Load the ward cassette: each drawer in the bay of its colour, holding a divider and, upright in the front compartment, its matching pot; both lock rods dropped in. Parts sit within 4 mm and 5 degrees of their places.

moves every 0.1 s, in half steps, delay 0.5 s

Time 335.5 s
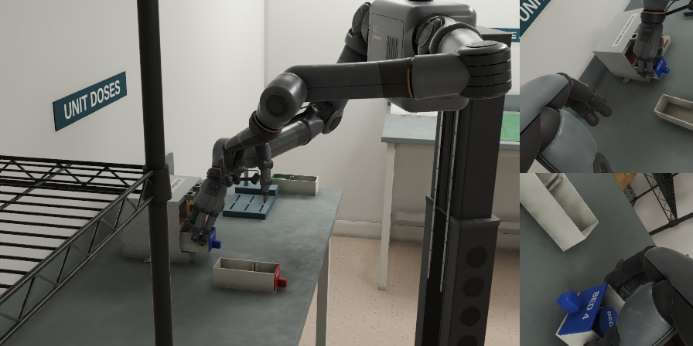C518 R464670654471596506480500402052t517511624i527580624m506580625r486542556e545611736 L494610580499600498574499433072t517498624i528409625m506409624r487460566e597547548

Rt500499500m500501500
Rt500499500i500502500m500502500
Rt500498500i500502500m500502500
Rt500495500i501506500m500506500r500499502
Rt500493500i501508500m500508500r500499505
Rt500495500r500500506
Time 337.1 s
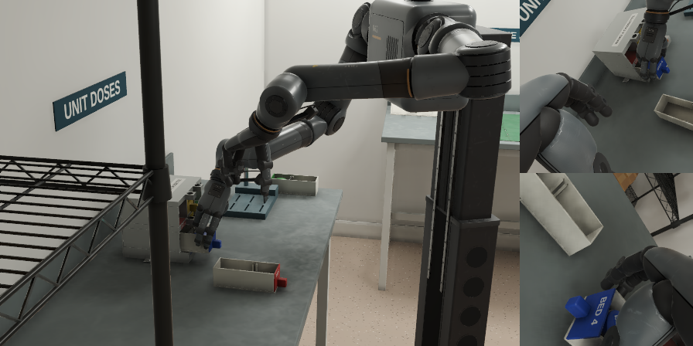C518 R468671653472596505479500402072t516502624i528590625m506590625r487541566e548613736 L494610580499600498574499433072t517498624i528409625m506409624r487460566e597547548

R507516547
R506514541
R502508522500500502500
R499504506501500506500
R496500500501500506500
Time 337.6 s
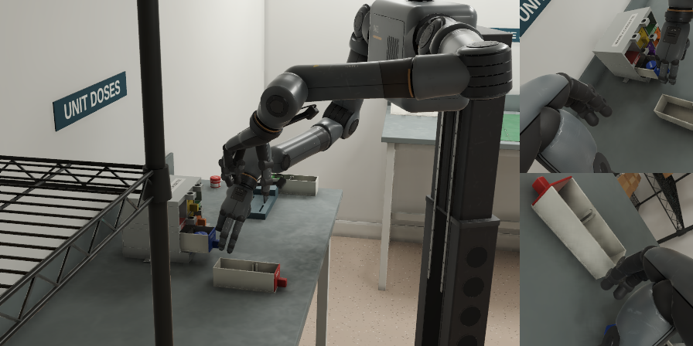C518 R482673652473596504480499402071t517503624i528590625m506590625r487541567e557616739 L494609580499600498574500433072t517498624i528409625m506409624r487460566e597547548

R496500500501500506500
R496500502501502506500
R496500502501502506500
R496500502501500506500
R496500502501500508500
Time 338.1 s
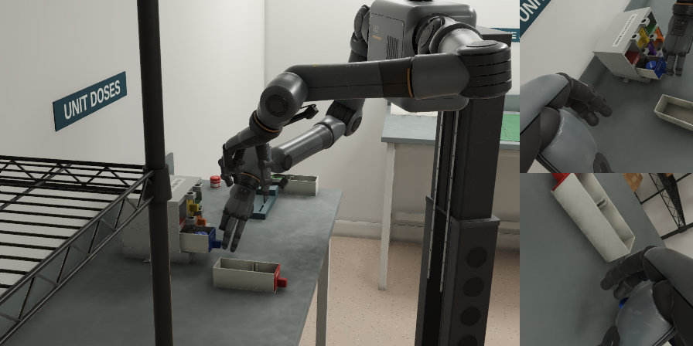C518 R483676661472596504480499402071t517503624i528590625m506590625r487541567e560616745 L494609580499600498574499433072t517498624i528409625m506409624r487460566e597547548

R498502500501500506500
R496502500501500506500
R496500502501500506500
R496500502501500506500
R496500502501500506500
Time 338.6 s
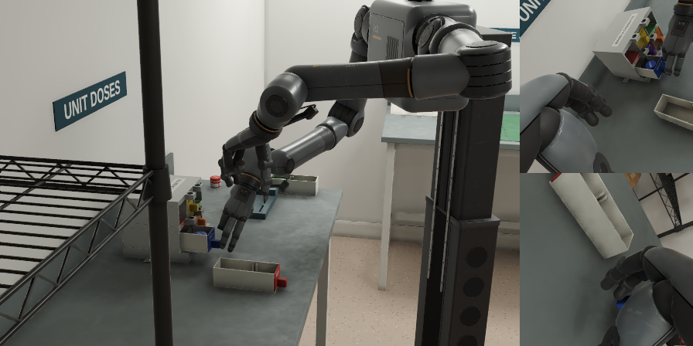C518 R482676661466594506480499402071t517503624i528590625m506590625r487541567e562616744 L494609580499600498574499433072t517498624i528409625m506409624r487460566e597547548

R496500502501500508500
R496500502501500508500
R496502500501500506500
R496502500501500506500
R498500502501500506500
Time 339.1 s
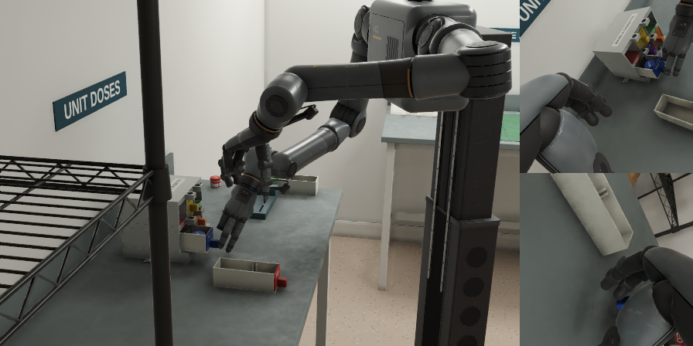C518 R480676661461592507480499402071t517503624i528590625m506590625r487541567e563616744 L494610580499600498574500433072t517498624i528409625m506409624r487460566e597547548

R498500502501500506500
R496500502501500506500
R496500502501500506500
R496502502501500506500
R496502502501500508500
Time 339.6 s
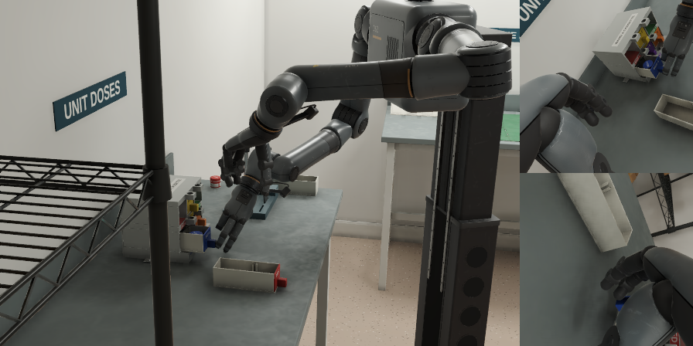C518 R479676661455589508480499402071t517503624i528590625m506590625r487541567e565617743 L494610580499600498574500433072t517498624i528409625m506409624r487460566e597547548

R496500502501500506500
R496500502501500506500
R496500500501500506500
R498502500501500506500
R496502502501500506500
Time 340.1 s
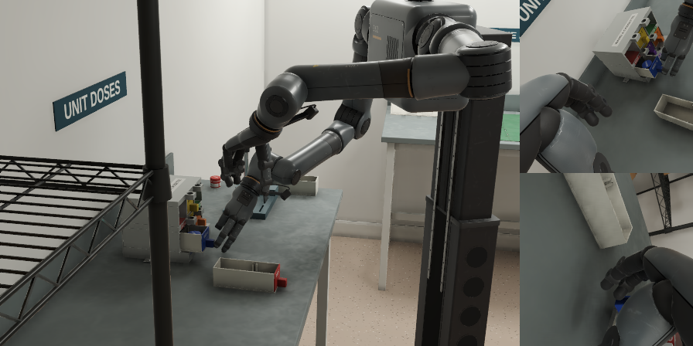C518 R478677662450586509480499402071t517503624i528590625m506590625r487541567e566617742 L494610580499600498574500433072t517498624i528409625m506409624r487460566e597547548

R496502502501500506500
R496500502501500508500
R496500502501502508500
R496500502501502506500e504500498
R496500500501500506500e498500504
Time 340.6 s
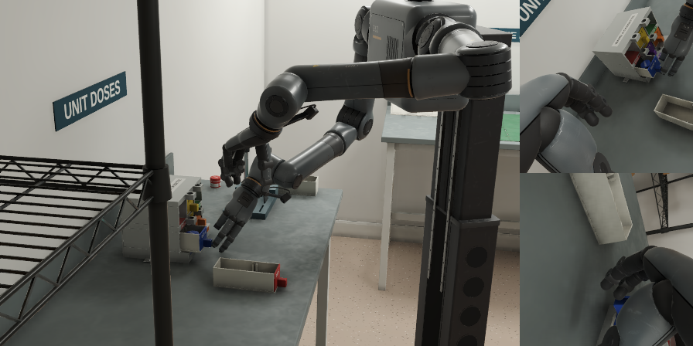C518 R477677662445583510480499402071t517503624i528590625m506590625r487541567e568618741 L494610580499600498574500433072t517498624i528409625m506409624r487460566e597547548

R496500502501500506500e497500506
R496500502501500506500
R496500502501500506500
R498502502501500506500
R498502502501500506500e502500498
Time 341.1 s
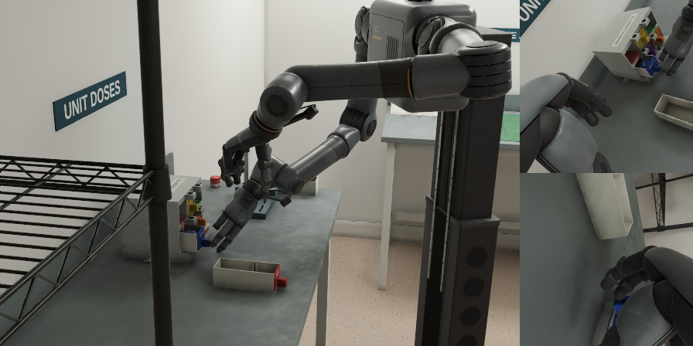C518 R475677662440579512479499402071t517503624i528590625m506590625r487541567e570618739 L494609580499600498574500433072t517498624i528409625m506409624r487460566e597547548

R496500502501500506500e500498502
R496500502501500506500e498498502
R498502500500500504500
hold
hold
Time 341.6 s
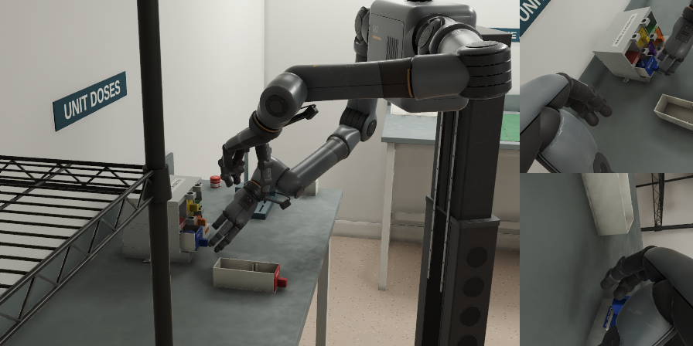C518 R474677663436576513480499402071t517503624i528590625m506590625r487541567e570618739 L494610580499600498574499433072t517498624i528409625m506409624r487460566e597547548

hold
R498498502
R496498502502500500500
R494500501
R494500501
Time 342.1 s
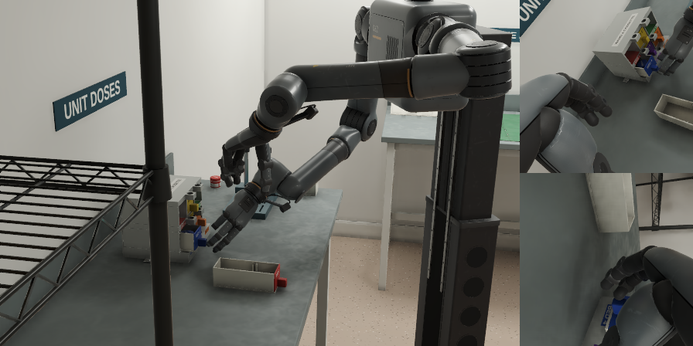C518 R473677663433573513480499402071t517503624i528590625m506590625r487541567e570618739 L494610580499600498574499433072t517498624i528409625m506409624r487460566e597547548

hold
R496500502
R494500501
hold
R496500502
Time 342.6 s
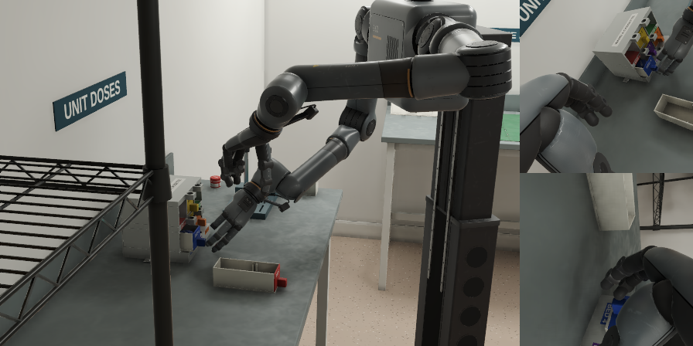C518 R473677663433573514480500402071t517503624i528590625m506590625r487541567e570618739 L494610580499600498574500433072t517498624i528409625m506409624r487460566e597547548

R496500502
R494500501
R496500502
R496500502
R496498502
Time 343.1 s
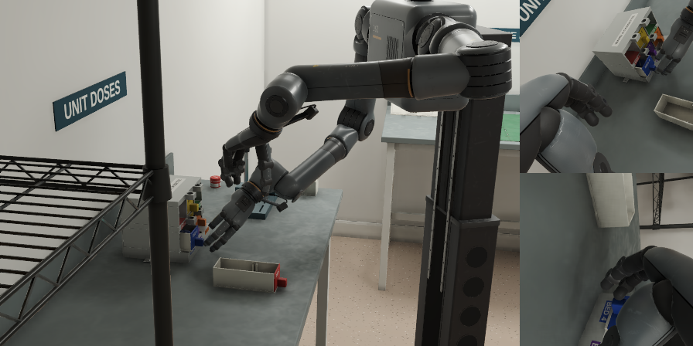C518 R471677663433573514480500402071t517503624i528590625m506590625r487541567e568618739 L494610580499600498574500433072t517498624i528409625m506409624r487460566e597547548

R496498502
R496500502
R494500501
R494500501
R496500502
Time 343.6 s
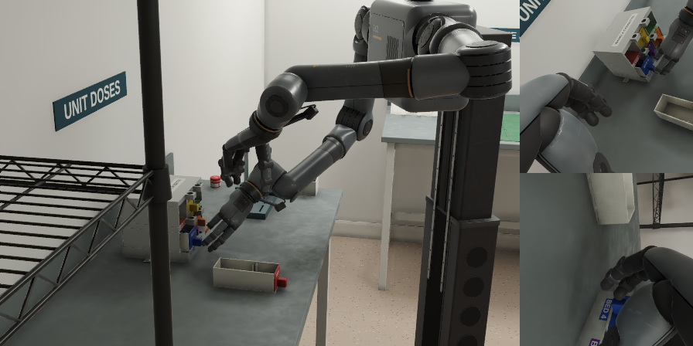C518 R470677664433573514480500402071t517503624i528590625m506590625r487541567e567618739 L494610580499600498574500433072t517498624i528409625m506409624r487460566e597547548

R496500504
R496500504
R496500502
R496500502
R494500501
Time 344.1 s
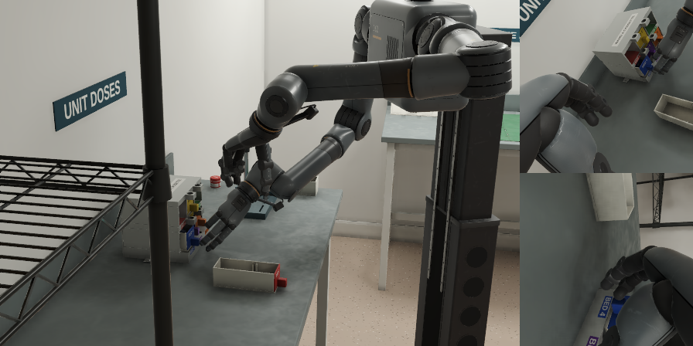C518 R469677664433573514480500402071t517503624i528590625m506590625r487541567e566618739 L494610580499600498574500433072t517498624i528409625m506409624r487460566e597547548

R494500501
R496500502
R496500502
R496500502
R496500502
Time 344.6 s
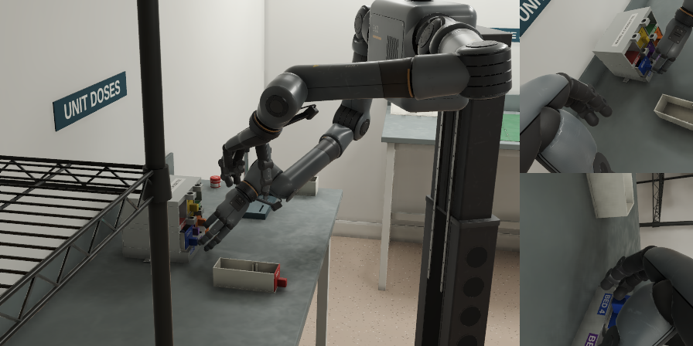C518 R467677664433573514480500402071t517503624i528590625m506591625r487541567e565617739 L494610580499600498574500433072t517498624i528409625m506409624r487460566e597547548

R496500502
R494498501
R494498501
R496500502
R496500502
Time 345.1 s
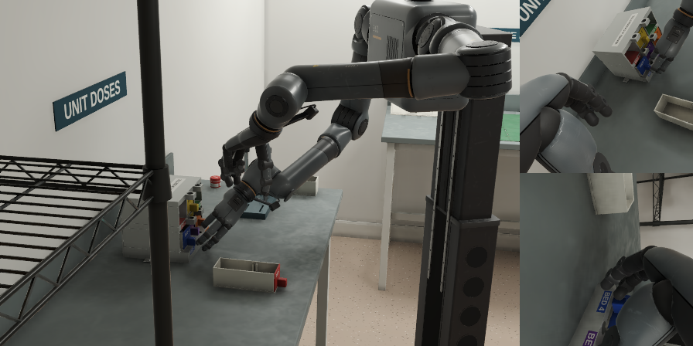C518 R466677665433573514480500402071t517503624i528590625m506591625r487541567e564617740 L494610580499600498574500433072t517498624i528409625m506409624r487460566e597547548

R496500502
R496500502
R496500502
R496500502
R496498502
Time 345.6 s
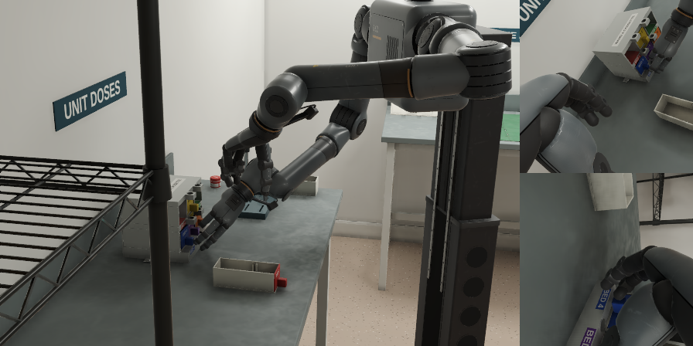C518 R465677665433573514480500402071t517503624i528590625m506591625r487541567e563617740 L494610580499600498574500433072t517498624i528409625m506409624r487460566e597547548

R496498502
hold
hold
R514498497498498498500
R531496493498498496500
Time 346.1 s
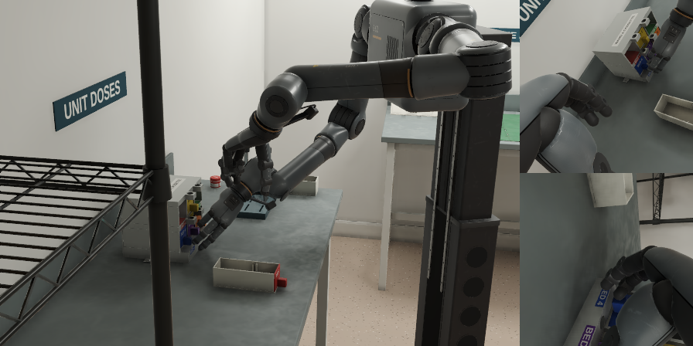C518 R464677666433573514480500402071t517503624i528590625m506591625r487541567e562617740 L494610580499600498574500433072t517498624i528409625m506409624r487460566e597547548

R543494490500500498500
R545486490500500504500
R531472495
R514458499
R502438500
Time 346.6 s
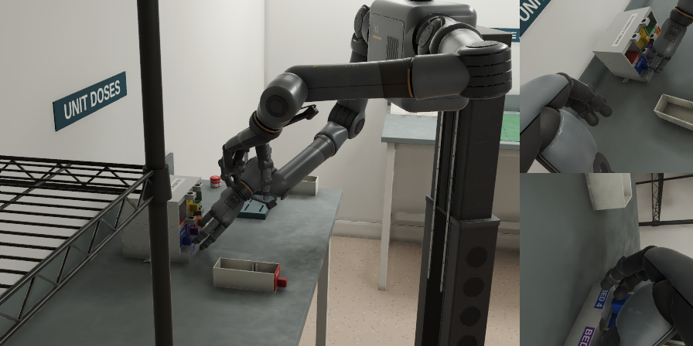C518 R465676665433573512481499402071t517503624i528590625m506591625r487541567e562617741 L494610580499600498574500433072t517498624i528409625m506409624r487460566e597547548

R498422500
R498406500
R500398500
R502394500
R502396500502502500500
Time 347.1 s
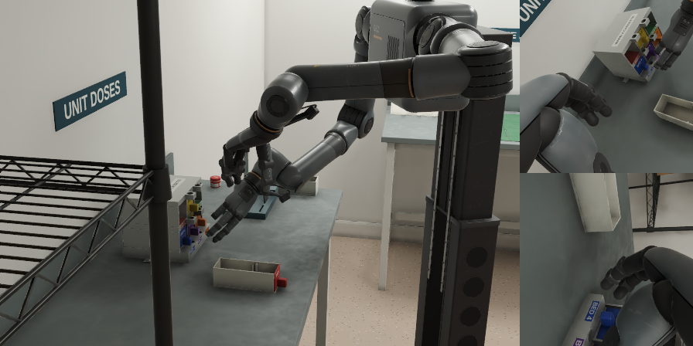C518 R473669664432572512481499402071t517503624i528590625m506591625r487541567e568617744 L494609580499600498574500433072t517498624i528409625m506409624r487460566e597547548

R500406500
R498418500
R498438500
R500456500
R500478500
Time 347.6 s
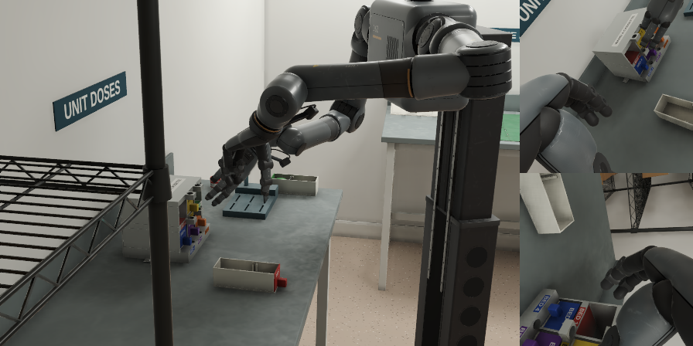C518 R473643664432572512481499402071t517503624i528590625m506591625r487541567e563615751 L494610580499600498574500433072t517498624i528409625m506409624r487460566e597547548

R500492500
hold
hold
R500500504
R494506516498504496500
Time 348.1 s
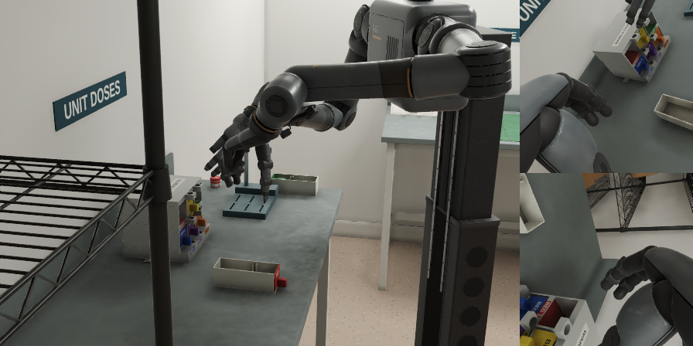C518 R473625664432572513480500402071t517503624i528590625m506591625r487541567e557613751 L494610580499600498574500433072t517498624i528409625m506409624r487460566e597547548

R486514539495512491500
R475524568491522485500
R470530598490532479500
R466534625488540475500e526492539
R467536650485548472500e529486551
R473532670481554472500e535482556
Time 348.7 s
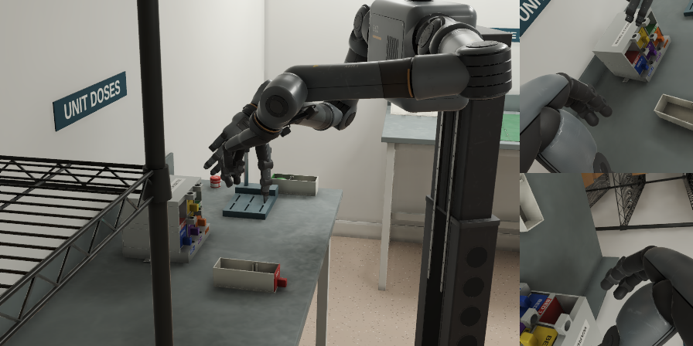C518 R472626666434574514478499402071t517503624i528590625m506591625r487541567e557613752 L494610580499600498574500433072t517498624i528409625m506409624r487460566e597547548

R480522687478560474500e540476558
R491510698478564476500e544470561
R506498706480564478500e550464561
R520486703482562480500e555460558
R531470698481562484500e555454556
